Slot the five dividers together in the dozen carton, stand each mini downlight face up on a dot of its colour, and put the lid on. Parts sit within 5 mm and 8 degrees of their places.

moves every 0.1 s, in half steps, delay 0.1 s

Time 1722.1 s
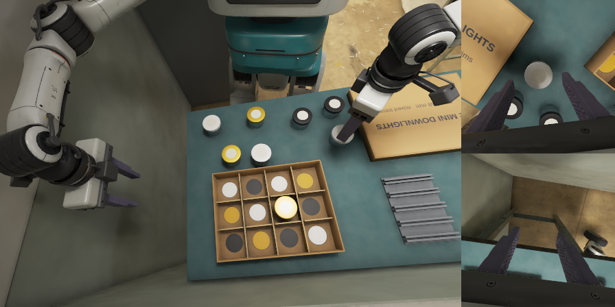C566 R416625279500600500491500600063e398566351 L556634319501600500436501423080e628548331

L494538506
L498520502
hold
hold
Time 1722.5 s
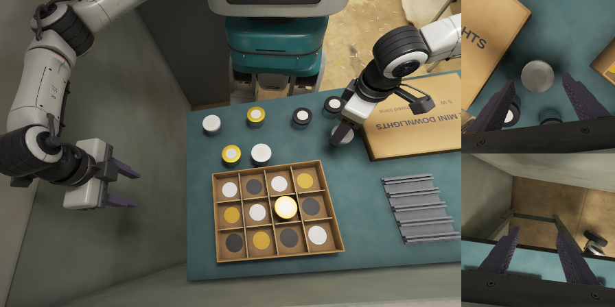C566 R416625279500600500491500600063e398566351 L555641320500600500436500423080e626550327

hold
L504484496
L510466490
L518446484
L524430480
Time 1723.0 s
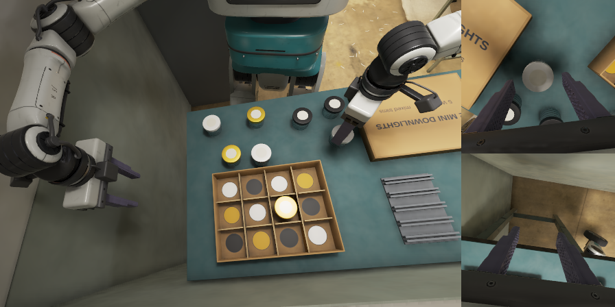C566 R416625279500600500491500600063e398566351 L556637319500600500436500423080e628550329

L530414475
L532406473e525484538
L530412477e514484528
L526424480e508488518
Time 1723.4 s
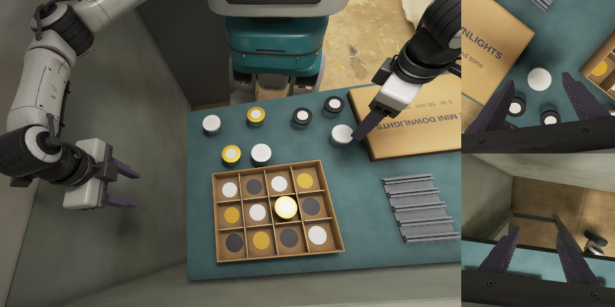C566 R416625279500600500491500600063e398566351 L562619314499600500436499423080e634548337

L518446484e506490512
L512464490
L506482496
L502494498
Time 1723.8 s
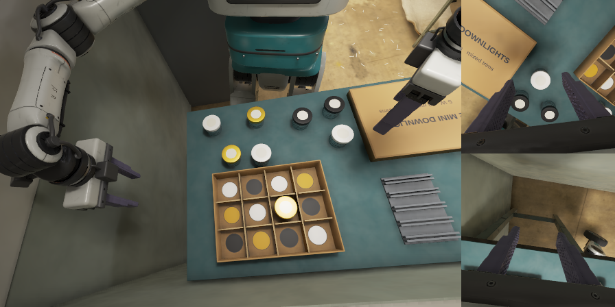C566 R416625279500600500491500600063e398566352 L566606311500600500436500423080e635546341

L500500498500500500500
hold
L500504502
L494516506
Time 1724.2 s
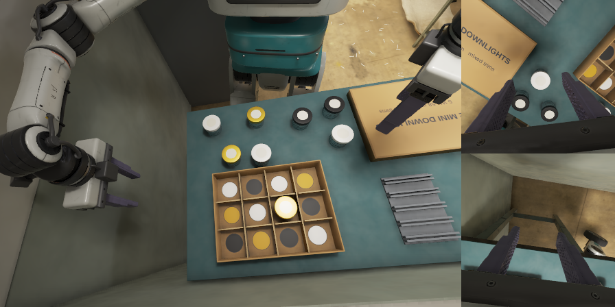C566 R416625279500600500491500600063e398566352 L566606310500600500436500423080e635546341

L486532510
L478552516
L470570525
L466584529e482504472
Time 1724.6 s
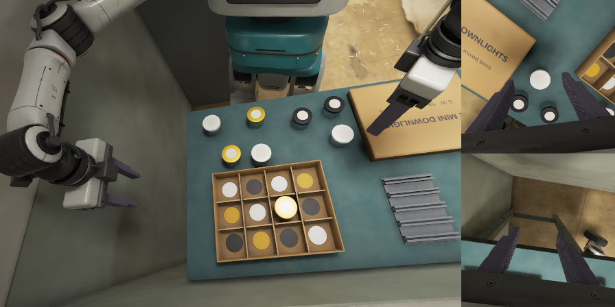C566 R416625279500600500491500600063e398566352 L564613312500600500436500423080e634546339

L464592529e475504464
L470586525e477508464
L480574518
L488556510
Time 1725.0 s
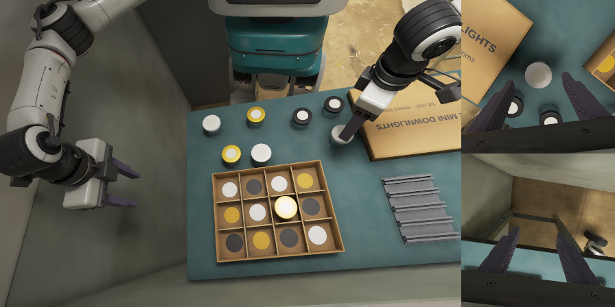C566 R416625279500600500491500600063e398566351 L556632318500600500436500423080e629548331

L494538506
L498520502
hold
hold
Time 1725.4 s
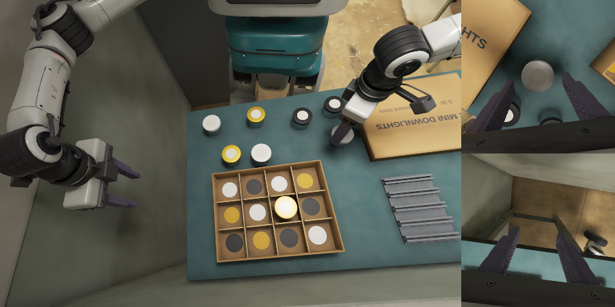C566 R416625279500600500491500600063e398566351 L555641320500600500436500423080e626550327

hold
L506484496
L512466490
L518446484
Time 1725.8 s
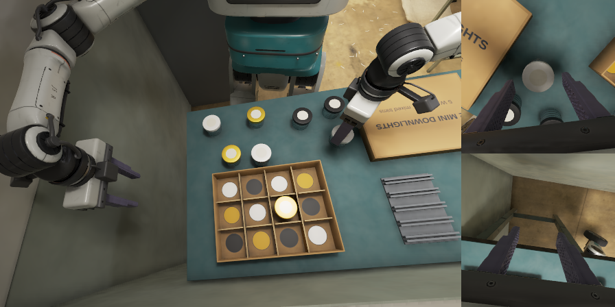C566 R416625279500600500491500600063e398566352 L556639319500600500436500423080e627550328

L524430480
L528414476
L530406473
L530412475
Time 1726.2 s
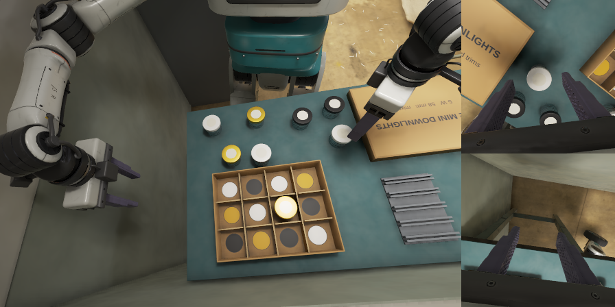C566 R416625279500600500491500600063e398566352 L561622315499600500436499423080e633549336

L526426480
L520444486
L512464490
L506482494
